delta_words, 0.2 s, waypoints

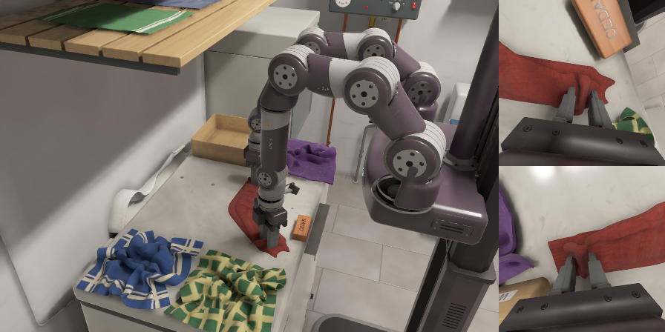R 46 794 1146, 1 100 0, -40 0 -92, 27. L 71 793 851, 1 100 0, 51 -1 -86, 27. Base. Camera 812, 1 54 84, 100 -2 0

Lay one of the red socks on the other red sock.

R right 1 up 1 away 5 tipaway 0 open 11 L right 3 near 4 tipaway 0 open 11 B500500500
